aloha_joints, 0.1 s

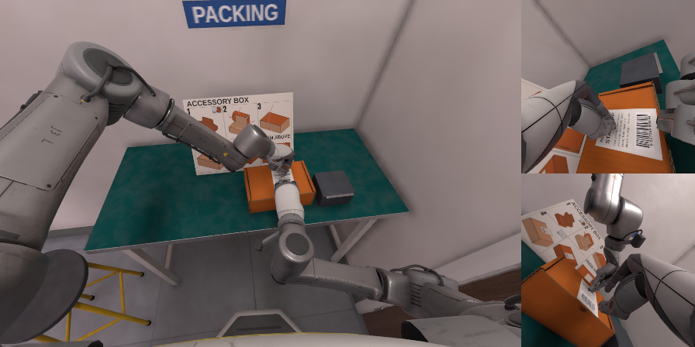R joints 16 29 -70 123 -53 -89 65, 495 -103 140, 64 -24 -73, 77 11 63, 9, tips 15 32 134, 16 69 135, 6 47 80, -11 44 71. L joints 94 25 -123 92 19 -14 99, 611 -114 98, -3 -7 -100, -57 82 -4, 0, tips 18 -45 133, 18 -55 135, 7 -50 67, -11 -47 59. Torso joints 801. Base. Head -3 50. Camera 132 -5 675, 64 -3 -77, -5 -100 0
[1.633, 0.430, -2.141, 1.605, 0.338, -0.236, 1.722, 0.00, 0.018, -0.045, 0.133, 0.018, -0.055, 0.135, 0.007, -0.050, 0.067, -0.011, -0.047, 0.059, 0.287, 0.501, -1.216, 2.144, -0.928, -1.557, 1.136, 0.09, 0.015, 0.032, 0.134, 0.016, 0.069, 0.135, 0.006, 0.047, 0.080, -0.011, 0.044, 0.071, 0.801, 0.000, 0.000, 0.000, -0.051, 0.872]

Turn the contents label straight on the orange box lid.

[1.631, 0.427, -2.144, 1.602, 0.338, -0.236, 1.721, 0.00, 0.019, -0.051, 0.130, 0.020, -0.047, 0.132, 0.007, -0.050, 0.065, -0.011, -0.048, 0.057, 0.287, 0.501, -1.216, 2.145, -0.930, -1.558, 1.135, 0.08, 0.015, 0.034, 0.134, 0.016, 0.068, 0.135, 0.006, 0.047, 0.080, -0.011, 0.044, 0.071, 0.800, 0.000, 0.000, 0.000, -0.054, 0.873]
